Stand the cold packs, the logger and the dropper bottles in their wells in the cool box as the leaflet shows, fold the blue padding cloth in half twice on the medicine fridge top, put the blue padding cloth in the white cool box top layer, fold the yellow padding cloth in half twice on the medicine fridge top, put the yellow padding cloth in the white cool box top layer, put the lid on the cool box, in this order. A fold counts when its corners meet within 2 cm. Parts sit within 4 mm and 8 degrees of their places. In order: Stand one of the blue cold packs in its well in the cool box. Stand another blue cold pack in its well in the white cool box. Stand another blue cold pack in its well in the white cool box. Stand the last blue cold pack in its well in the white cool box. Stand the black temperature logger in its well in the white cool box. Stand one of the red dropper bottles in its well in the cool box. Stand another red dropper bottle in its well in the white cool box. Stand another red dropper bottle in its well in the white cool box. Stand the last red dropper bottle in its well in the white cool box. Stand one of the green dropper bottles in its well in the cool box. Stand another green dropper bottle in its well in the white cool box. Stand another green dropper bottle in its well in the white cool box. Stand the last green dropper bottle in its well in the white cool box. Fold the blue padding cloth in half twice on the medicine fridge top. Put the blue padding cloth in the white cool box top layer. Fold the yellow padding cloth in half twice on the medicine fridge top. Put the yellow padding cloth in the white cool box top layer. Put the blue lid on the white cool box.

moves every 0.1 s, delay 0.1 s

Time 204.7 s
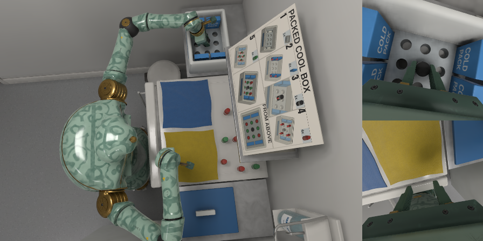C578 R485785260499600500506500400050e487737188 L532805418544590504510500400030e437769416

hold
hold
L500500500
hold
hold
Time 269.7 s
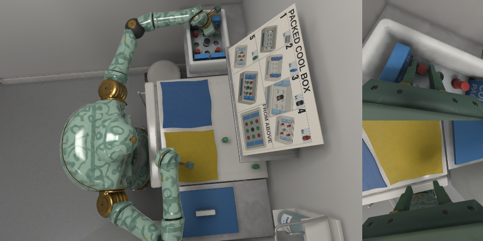C578 R485785260499600500506500400050e487737188 L543804433554583515527500404028e443769414

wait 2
L499488500
L499476500
L499463499
L498456497
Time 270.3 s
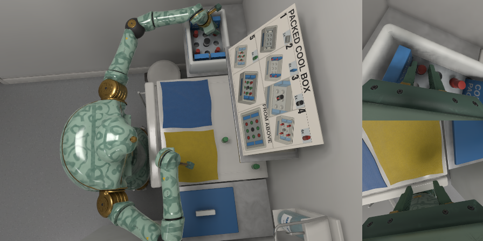C578 R485785260499600500506500400050e487737188 L543800433554583515527500404028e444767414

L496454493
L494458486500501500500
L490472474500503499500
L486486462501505499500
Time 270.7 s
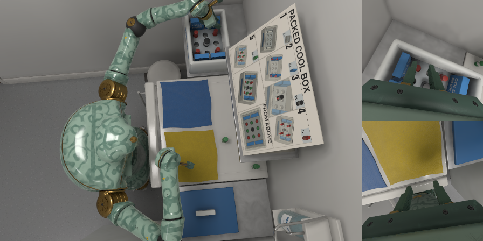C578 R485785260499600500506500400050e487737188 L542782430554583515526500404028e446761412

L484495456501506498500
L484498454500506498503
L484499455500505498500
L484500455500505499506
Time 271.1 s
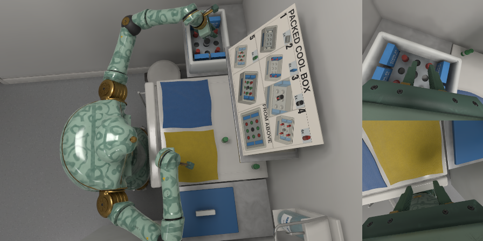C578 R485785260499600500506500400050e487737188 L537778415557581512520500402028e440763414

L484500454500506499500
L486500453500506499504e496497500
L490503453499507499500
L494505452499507499503
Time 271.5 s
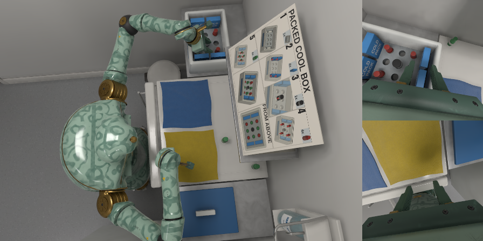C578 R485785260499600500506500400050e487737188 L532777396560579508513501401038e437763415

L499507451499507499500
L502508451500508498503
L502509452500508498500
L502508452499508499500
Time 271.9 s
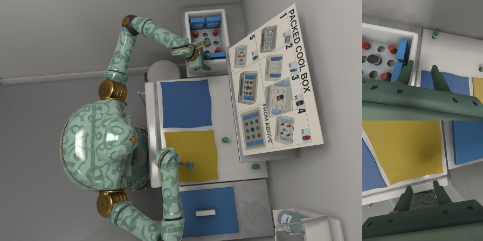C578 R485785260499600500506500400050e487737188 L531780373563578501501500400044e442761413

L503508452499508499500e521492490
L504509452500508499500e524490487
L505508453500508498500e525492486
L506508453499508498500e527495484
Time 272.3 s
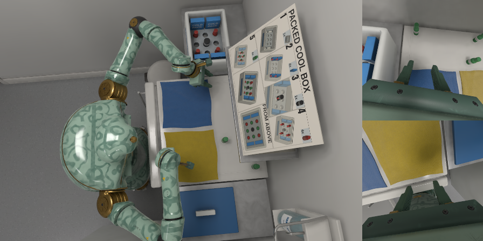C578 R485785260499600500506500400050e487737188 L533784353564577494490501400044e451758409

L510509454499507499500e530495481
L515510456500506499500e532495476
L518510457500505499500
L520509458499505499500
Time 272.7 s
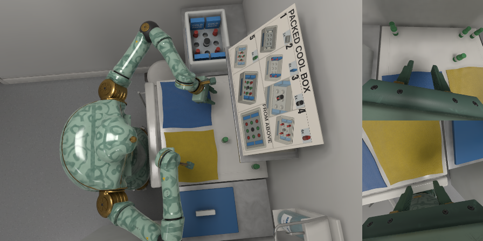C578 R485785260499600500506500400050e487737188 L538788334564576488481501402044e464755401

L521509458499506499500
L521510458499506499500
L521510459500505499500
L521510459500505499500
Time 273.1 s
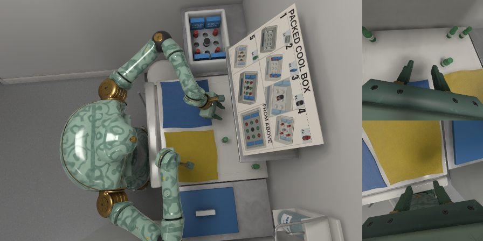C578 R485785260499600500506500400050e487737188 L547792316563575482473500404044e477756389

L523509460499505499500
L525509461499505499500
L528509464
L531509466500502499500e517505461
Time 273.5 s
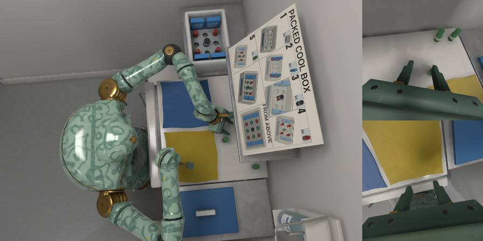C578 R485785260499600500506500400050e487737188 L557797299562575477466500406044e488759374

L534508469
L535507472
L533506476
L529505479
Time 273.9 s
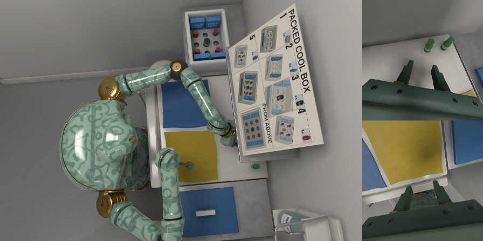C578 R485785260499600500506500400050e487737188 L571801286562575476464500407044e495762357

L521504485
L514502491
L507500496
hold
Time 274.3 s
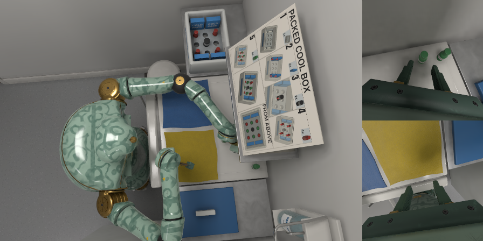C578 R485785260499600500506500400050e487737188 L580803279562575476464500407044e497765344

hold
hold
L503500500
L506502498
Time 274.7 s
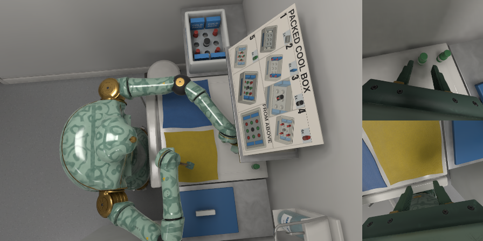C578 R485785260499600500506500400050e487737188 L581803279562575477465500406044e497765344

L509504496
L510505496
L511506495
L511506496
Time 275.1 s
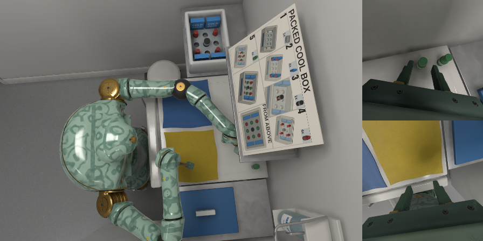C578 R485785260499600500506500400050e487737188 L585805277562575477465500406044e498767339

L510505496499500499500
L509504496
L507503497
L504502498
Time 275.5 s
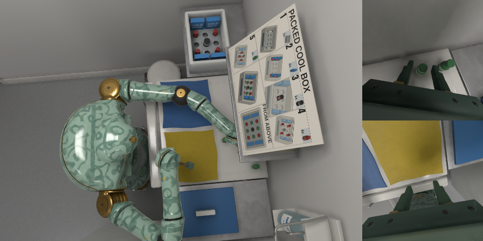C578 R485785260499600500506500400050e487737188 L589807276562574476465500406044e498769333

hold
hold
hold
L500499500500500500460
L500499500500500500460
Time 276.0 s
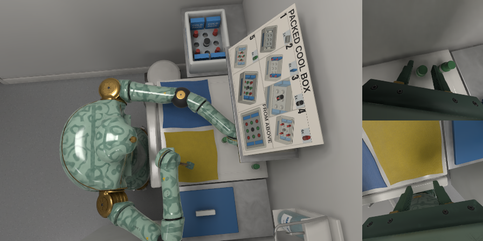C578 R485785260499600500506500400050e487737188 L591808275563574476465500406044e498770331

L499499500500500500473
hold
hold
hold
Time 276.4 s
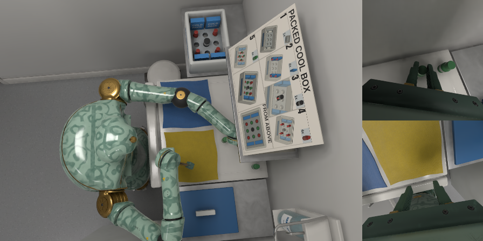C578 R485785260499600500506500400050e487737188 L591808275563574476465500406019e498770331

L494492503
L489485508
L482485519
L477491529
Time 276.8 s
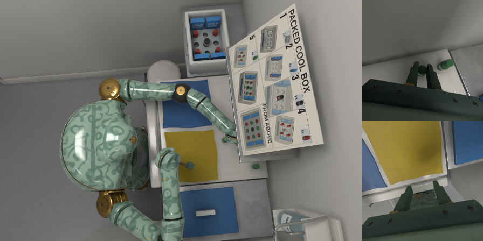C578 R485785260499600500506500400050e487737188 L588804278563574476465500406019e498768335

L475494535
L474495536
L474494535
L474494535
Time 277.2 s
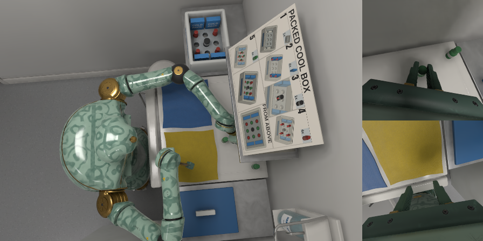C578 R485785260499600500506500400050e487737188 L578802290563574476465500406019e496764356

L473494534
L473492533
L472490531501502501500
L470489530501503501500
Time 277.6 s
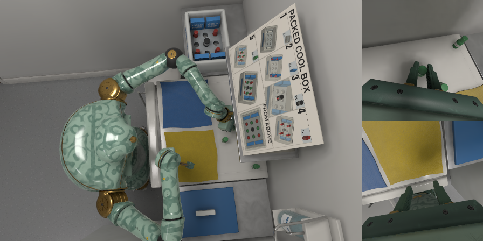C578 R485785260499600500506500400050e487737188 L566799305563574476464500407019e489762374

L470488529500504500500
L469488528500504501500
L469488528500504501500
L469487528501504501500
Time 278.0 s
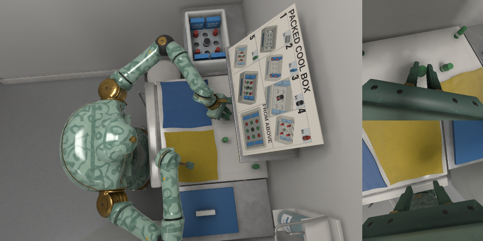C578 R485785260499600500506500400050e487737188 L553794317562574473459500409019e479761389

L471486528501504501500
L472484528500504501500
L474482529500505501500
L477480530500507500500
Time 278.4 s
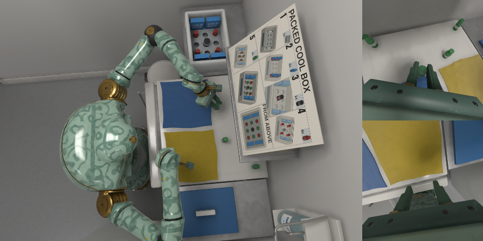C578 R485785260499600500506500400050e487737188 L541788328560574469454500411019e467760400

L480478530500508500500
L482476530500508500500
L482475531500507501500
L483475531500507501500
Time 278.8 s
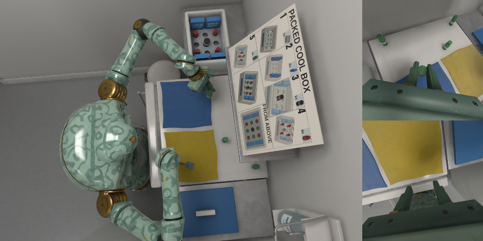C578 R485785260499600500506500400050e487737188 L532779341557574464445501416019e454761408

L484476532500508500500
L487478534500508500500
L490483537500509500500
L493487539500510501500
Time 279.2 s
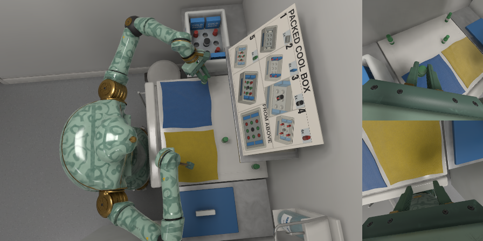C578 R485785260499600500506500400050e487737188 L526770355552574458437501423019e445762412

L496491541500511500500
L498493541500511500500
L501495541500510500500e496498500
L503497541500510500500e501494498
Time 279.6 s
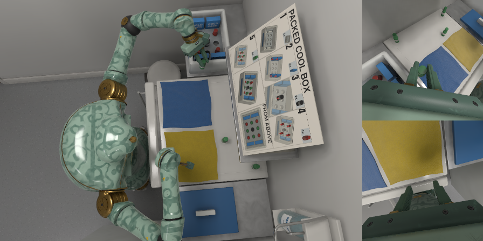C578 R485785260499600500506500400050e487737188 L524767370546574451427500432019e440763414

L505499540500510500500
L509500540500509500500
L512501540500509500500
L513503539500510500500
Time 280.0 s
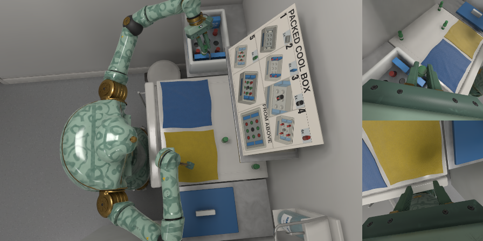C578 R485785260499600500506500400050e487737188 L526767389537574444417500445019e442761413

L514507537500510500500
L514511532501510499500
L509519519501511499500
L503525505501510500500
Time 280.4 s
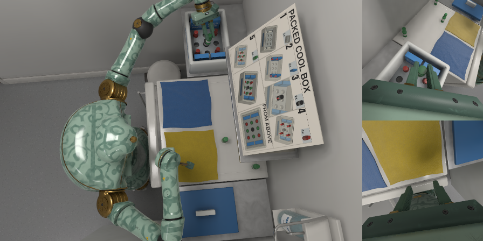C578 R485785260499600500506500400050e487737188 L531770404528574439409500458019e454756407

L500523499501508500500
L500517498500505500500
L500515498
L500516498
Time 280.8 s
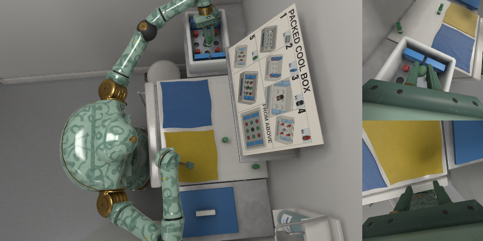C578 R485785260499600500506500400050e487737188 L532780404522574436405500468019e459758405

L499517498
L499516499500500500500
L499517499
L499517499
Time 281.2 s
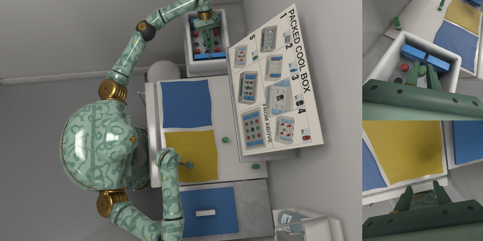C578 R485785260499600500506500400050e487737188 L532787403522574436405500468019e457762407

L499516498
L500515498
L500509499
L499503500
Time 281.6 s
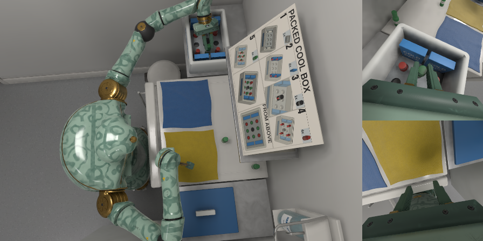C578 R485785260499600500506500400050e487737188 L532793402522574436405500468019e455766409

hold
L499499500
hold
L500501500
L501502501
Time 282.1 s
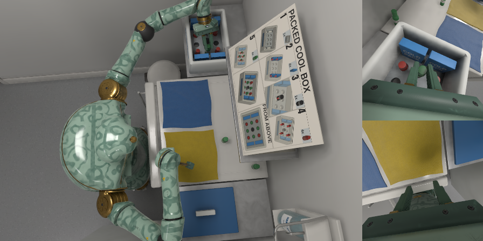C578 R485785260499600500506500400050e487737188 L532794403522574436405500468019e455766409

L501502501
L500503500
L499503500
L499503500
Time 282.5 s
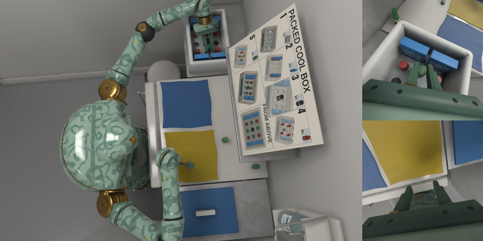C578 R485785260499600500506500400050e487737188 L532795403522574436405500468019e455767409

L499503500
L500503500
L500502500
L499502499
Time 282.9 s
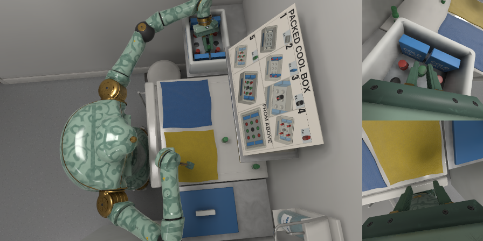C578 R485785260499600500506500400050e487737188 L532797403522574436405500468019e455767409

L499503499
L499503500
L500503500
L500503500
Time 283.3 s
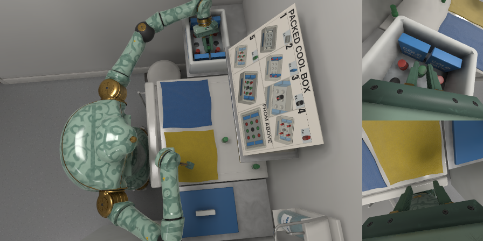C578 R485785260499600500506500400050e487737188 L532798403522574436405500468019e455768409

L499503500
L499503500
L499502500
L499502500
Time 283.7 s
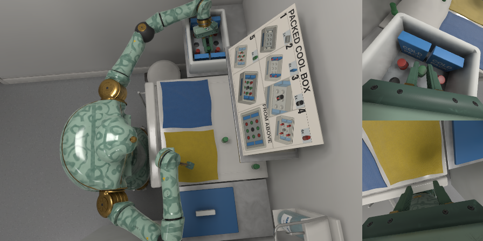C578 R485785260499600500506500400050e487737188 L532800403522574437405500468019e455769409

L499503500
L500503500
L500503500
L499503500
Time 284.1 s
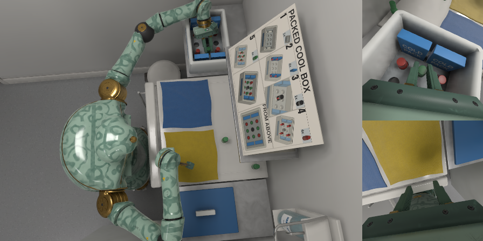C578 R485785260499600500506500400050e487737188 L532801403522574436405500468019e454769409

L499503500
L499502500
L500502500
L499503500
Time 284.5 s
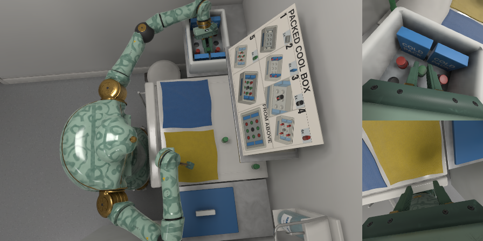C578 R485785260499600500506500400050e487737188 L532803403522574436405500468019e454770410

L499503499
L499503500
hold
L500499500
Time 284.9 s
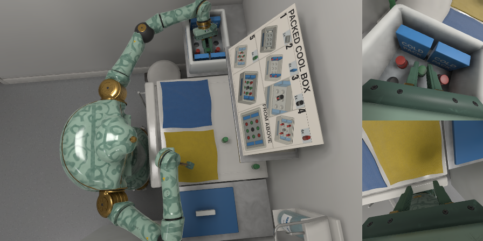C578 R485785260499600500506500400050e487737188 L532804403522574436405500468019e454770410

hold
hold
hold
hold
hold
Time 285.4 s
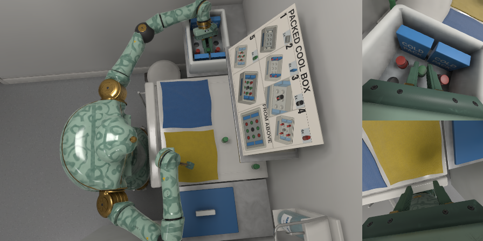C578 R485785260499600500506500400050e487737188 L532804403522574437405500468019e454770410

L499500500500500500510
L499500500500500500509
hold
hold
hold
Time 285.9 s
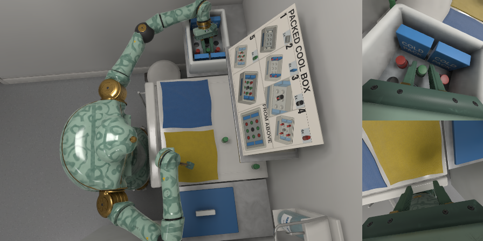C578 R485785260499600500506500400050e487737188 L532804403522574436405500468028e454770410

hold
L499488499
L499476500
L499464500500498500500
L498458499500494500500
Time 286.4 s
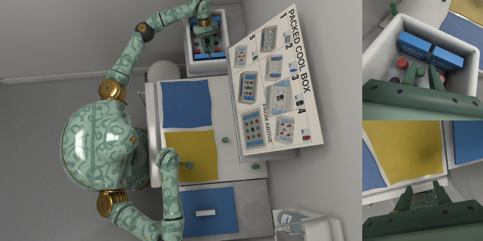C578 R485785260499600500506500400050e487737188 L532800403522574436405500468028e455769409

L497455495500492500500
L496458489500490500500
L495473476500489500500
L493487463499488499500
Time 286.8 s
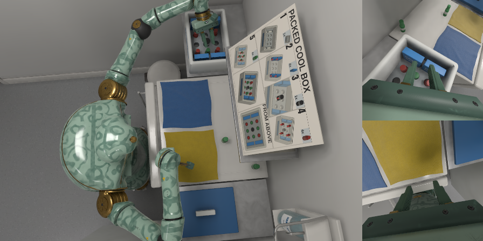C578 R485785260499600500506500400050e487737188 L531780400530574440410500455028e452763410

L492495457498488499500
L492498455497489498503
L494500454497489498500
L497502454497489499503
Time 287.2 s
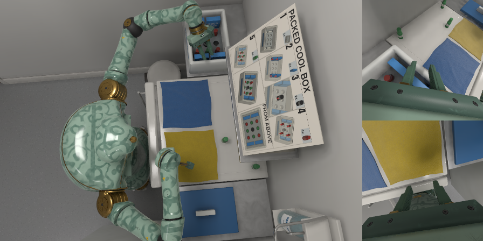C578 R485785260499600500506500400050e487737188 L529779382542572445419501441031e441767414

L501505455498490499500
L506508456498490498504e502499500
L509509456498491498500
L510510456498491498503
